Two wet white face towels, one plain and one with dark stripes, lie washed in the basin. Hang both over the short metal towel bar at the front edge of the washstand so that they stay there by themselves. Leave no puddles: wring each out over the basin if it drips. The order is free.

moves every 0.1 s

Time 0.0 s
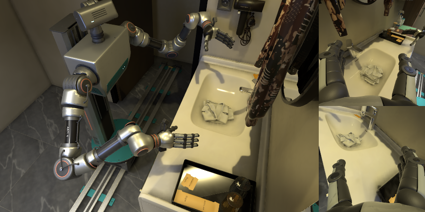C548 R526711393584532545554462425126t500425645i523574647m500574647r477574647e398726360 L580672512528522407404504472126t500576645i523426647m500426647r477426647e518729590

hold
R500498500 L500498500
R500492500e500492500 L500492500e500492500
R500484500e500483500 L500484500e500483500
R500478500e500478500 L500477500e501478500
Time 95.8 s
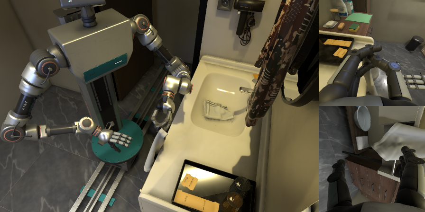C548 R446767412581553475550415484126t500424645i523574647m500574647r477574646e320718406 L497703395474534410404500528000t500498639i523512639m500486651r477510640e529722519

hold
hold
hold
hold
hold
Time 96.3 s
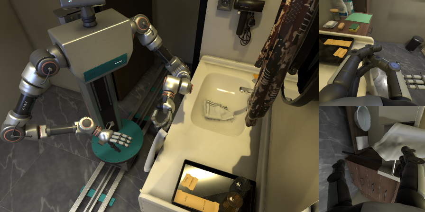C548 R446767412581553475550415484126t500424645i523574647m500574647r477574646e320718406 L497703395474534410404500528000t500498639i523512639m500486651r477510640e529722519

R518501494
R536503487500500499500
R542503484499500498500e535517494 L501500500
R542503484499500498500e536514493
R541502484500500498500e536513494
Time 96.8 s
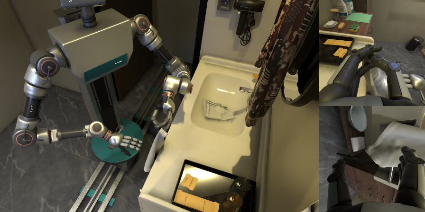C548 R463768405582550474548414485126t500424645i523574647m500574647r477574646e334725403 L497702395474534410404500528000t500498639i523512639m500486651r477510640e529722519

R540502485500500498500e535511495
R537503486e534509496
R534504487e532507496 L501500500
R531504488e530505496 L501503500
R530504489e529503497 L500506500
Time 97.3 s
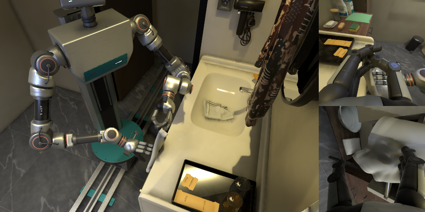C548 R482770398583549474546413485126t500424645i523574647m500574647r477574646e352730401 L497703395474534410404500528000t500498639i523512639m500486651r477510640e529722519

R528505489e527503498 L500507500
R526506489e526502498 L501507500
R526506490500500500500r500498501e526501498 L501507500
R525505490e526500498 L501506500
R517504493e517499498 L501504500
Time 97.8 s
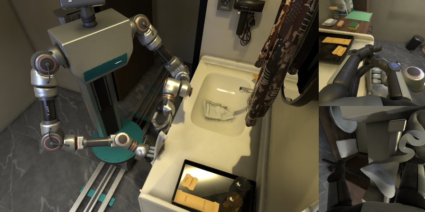C548 R497772392584547474545412486126t500424645i523575646m500574647r477575646e366731401 L497707395474534410404500528000t500498639i523512639m500486651r477510640e528723521

Ri500499500e508498497
Ri500499500
Rt500503500i500497500m500497500r500497500
Rt500508500i500492500m500491500r500492500
Rt500512500i500488500m500488500r500489500
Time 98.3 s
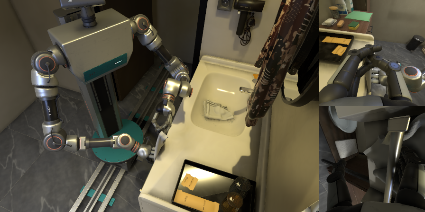C548 R499773391584548474546412485124t500428645i523570647m500570647r477569647e368731401 L497707395474534410404500528000t500498639i523512639m500486651r477510640e528723521

R500499500t500511500i500489500m500489500r500490500
Rt500509499i500489499m500489499r500490499
Rt500507499i500489499m500489499r500490499
Rt500506500i500489500m500489500r500490500
Rt500506500i500487500m500488500r500489500
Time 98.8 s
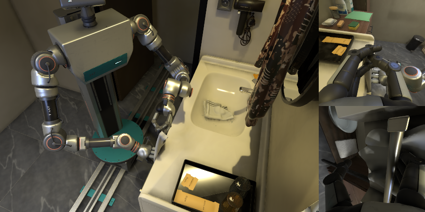C548 R499773391584548474546412485094t500440645i523553646m500553646r477554647e368731400 L497707395474534410404500528000t500498639i523512639m500486651r477510640e528723521

Rt500507500i500487500m500488500r500488500
Rt500509500i500488500m500488500r500489500
Rt500510500i500488500m500488500r500488500
Rt500510500i500488500m500488500r500488500
Rt500510500i500488500m500488500r500488500
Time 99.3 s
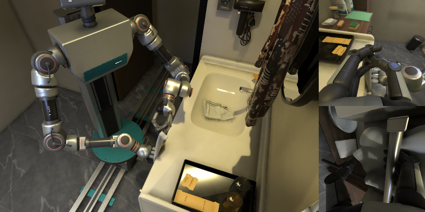C548 R499773391584548474546412485064t500452645i523533647m500534647r477535647e368731400 L497707395474534410404500528000t500498639i523512639m500486651r477510640e528723521

Rt500510500i500488500m500488500r500488500
Rt500511500i500489500m500489500r500487500
Rt500512500i500495500m500495500r500494500
Rt500512500i500496500m500496500r500494500
Rt500512500i500501500
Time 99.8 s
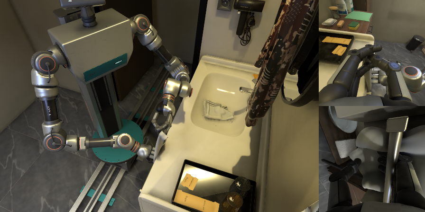C548 R499773391584548474546412485037t500467645i523521647m500521647r477522647e368731400 L497707395474534410404500528000t500498639i523512639m500486651r477510640e528723521

Rt500512500i500501500
Rt500507498i500495499m500495499r500495499
Rt500514495i500488497m500489497r500489497
Rt500521491i500483495m500484495r500484495
Rt500515494i500488497m500488497r500488497
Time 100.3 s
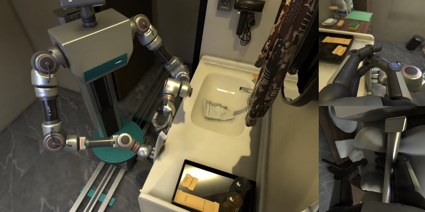C548 R499772391584548474546413485016t500481643i523515645m500515645r477514645e368731400 L497707395474534410404500528000t500498639i523512639m500486651r477510640e528723521

Rt500495503i500507502m500508502r500508502
R499503500i500513504m500514504r500514504
Ri500514503m500514503r500515503
Ri500509502m500509502r500510501
hold
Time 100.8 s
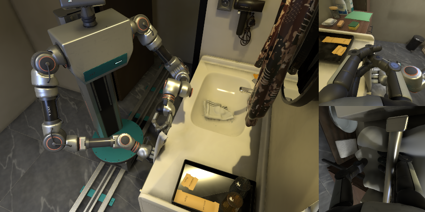C548 R499773391583549474546413485023t500481644i523522647m500522647r477522647e368731400 L497708395474534410404500528000t500498639i523512639m500485651r477510640e528723521

R501499500i500500501m500498500r500499500
Ri500496499m500496499r500495499
Ri500495499m500495499
R500499500
hold
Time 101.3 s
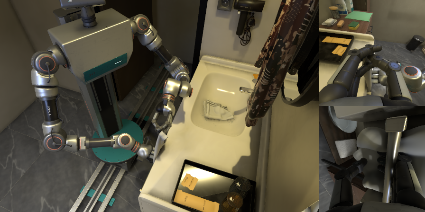C548 R499772391584548474546413485022t500480644i523520647m500520647r477520646e368731400 L497707395474534410404500528000t500498639i523512639m500486651r477510640e528723521

hold
R501499500
hold
hold
hold
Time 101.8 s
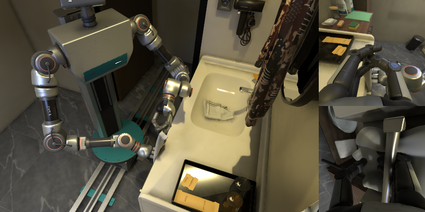C548 R500772391584548474546413485022t500480644i523520647m500519647r477520646e368731400 L497707395474534410404500528000t500498639i523512639m500486651r477510640e528723521

R500499500
hold
hold
hold
R500499500
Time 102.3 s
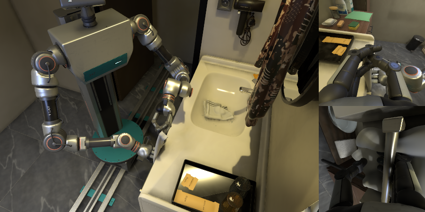C548 R500772391584548474546413485022t500480644i523520647m500519647r477520646e368731400 L497707395474534410404500528000t500498639i523512639m500486651r477510640e528723521

hold
hold
hold
R501499500
hold
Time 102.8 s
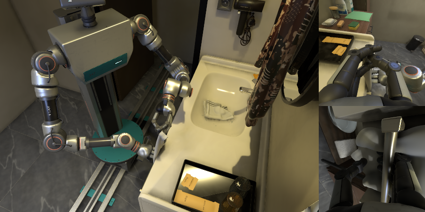C548 R500771391584548474546413485022t500480644i523520647m500519647r477520646e368730400 L497707395474534410404500528000t500498639i523512639m500486651r477510640e528723521

hold
hold
R500499500
hold
hold
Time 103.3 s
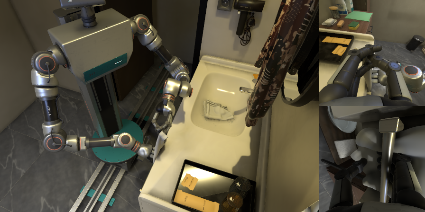C548 R500771391584548474546413485022t500480644i523520647m500519647r477520646e369730399 L497707395474534410404500528000t500498639i523512639m500486651r477510640e528723521

hold
R500499499
hold
hold
hold
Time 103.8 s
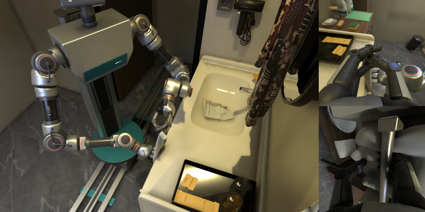C548 R500771391584548474546413485022t500480644i523520647m500519647r477520646e369730399 L497707395474534410404500528000t500498639i523512639m500486651r477510640e528723521

R501499500
hold
hold
hold
hold
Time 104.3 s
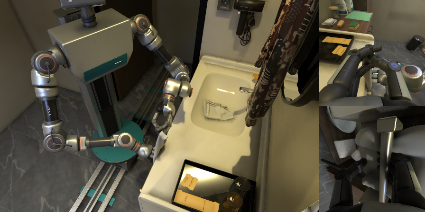C548 R500771391584548474546413485022t500480644i523520647m500519647r477520646e369730399 L497707395474534410404500528000t500498639i523512639m500486651r477510640e528723521

hold
hold
hold
hold
hold
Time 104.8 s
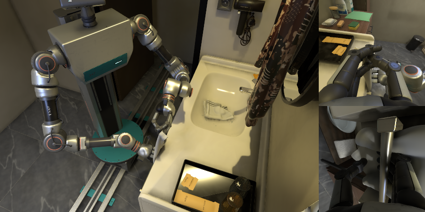C548 R500771391584548474546413485022t500480644i523520647m500519647r477520646e369730399 L497707395474534410404500528000t500498639i523512639m500486651r477510640e528723521

R499500501t500494501i500505500m500505500r500505501
R499501501t500488501i500511500m500511500r500511501
R499501500t500483500i500516500m500516500r500516500
Rt500481500i500518500m500518500r500518500
R499500500t500480500i500519500m500519500r500519500
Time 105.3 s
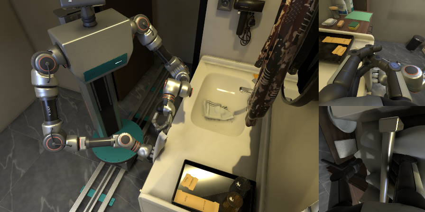C548 R500771391584548474546413485050t500466645i523534647m500534647r477534647e368730399 L497707395474534410404500528000t500498639i523512639m500486651r477510640e528723521

R499501501t500480500i500521499m500521499r500522499
Rt500480500i500525498m500525498r500526498
R499499501t500483499i500525497m500526497r500527496
Ri500521497m500522496r500522496
R498497501i500514497m500516496r500515496
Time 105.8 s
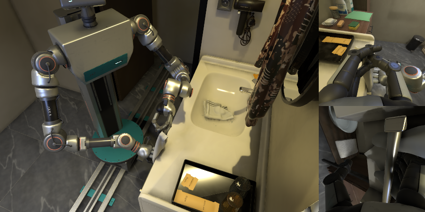C548 R500773391583549474547413485106t500440645i523565646m500564646r477565646e368731400 L498708395474534410404500528000t500498639i523512639m500486651r477510640e528723521

Rt500497500r500509497
Ri500503498m500505498r500504498
R498496501i500501499m500502499r500502499
Ri500499500m500500499r500500499
R498496501i500498500m500499500r500499500
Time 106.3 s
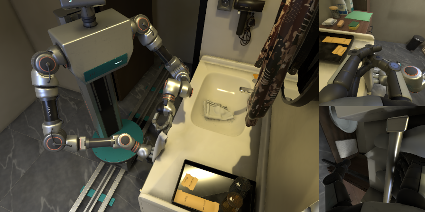C548 R499773391583549474546413485113t500438645i523568645m500568645r477568645e368731400 L497708395474534410404500528000t500498639i523512639m500486651r477510640e528723521

R498497501i500497500m500498500r500498500
Ri500497500m500498500r500498500
R498498501i500498500m500498500r500498500
Ri500499501m500499500r500499500
R498499501i500499501m500499500r500499500
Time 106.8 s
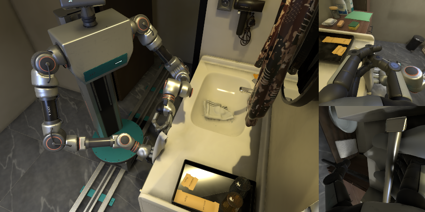C548 R499772392584548474546412485107t500437645i523562646m500562646r477562646e367731400 L497707395474534410404500528000t500498639i523512639m500486651r477510640e528723521

R497500501
hold
hold
hold
R498501501
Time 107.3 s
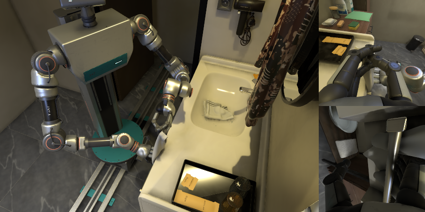C548 R498772392584548474546412485106t500438645i523561647m500561646r477561646e367731400 L497707395474534410404500528000t500498639i523512639m500486651r477510640e528723521

R496501501t500496500i500504500m500504500r500504500
R489499504500500502500t500491500i500510499m500511500r500511500
R481498507501500504500t500490500i500509500m500515499r500513500 L500499500
R478498509502500505500t500493501i500507500r500512499 L500493500
R477498509502500505500t500495500i500506500m500503500r500510498 L500487500e501498494
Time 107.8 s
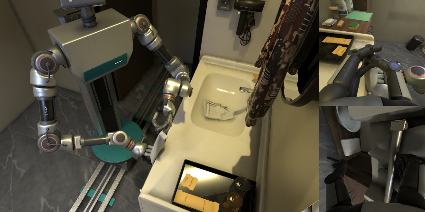C548 R491772395581553475550415484126t500428645i523571647m500576646r477575646e361729398 L497706395474534410404500528000t500498639i523512639m500486651r477510640e528723521

R477497509501500504500t500496500r500501500 L500485500e502498493
R477497510501500505500i500501500m500498501r500497501 L500484500e503496493
R475498510502500506500 L499484500
R473500510502500506500e483490492 L500486500
R469502512r500499500e477493498 L500492500
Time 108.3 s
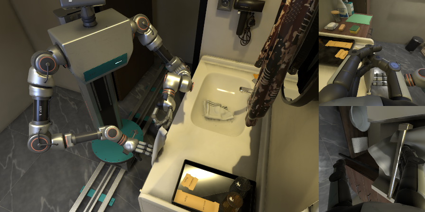C548 R479771400576560476558420482126t500424645i523574647m500575646r477575647e352725395 L497699395474534410404500528000t500498639i523512639m500486651r477510640e530721517

R466501513500500499500e468496506 L500497500
R461502516499500496500e460498515
R462503516498500494500e459497519
R477502510498500495500
R493501503
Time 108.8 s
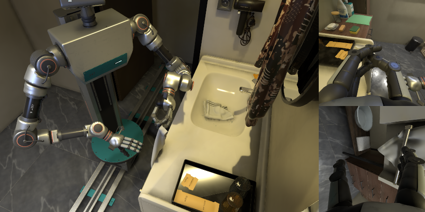C548 R459772407579556475554417483126t500424645i523574647m500574647r477574647e334723401 L497697395474534410404500528000t500498639i523512639m500486651r477510640e530721517

R500501500
hold
hold
hold
hold
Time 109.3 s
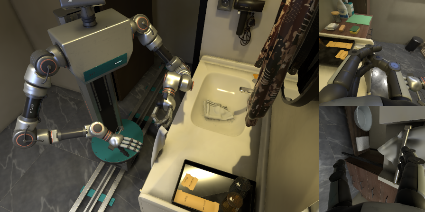C548 R459772407579556475553417483126t500424645i523574647m500574647r477574647e333723401 L497697395474534410404500528000t500498639i523512639m500486651r477510640e530721517

hold
hold
hold
hold
hold
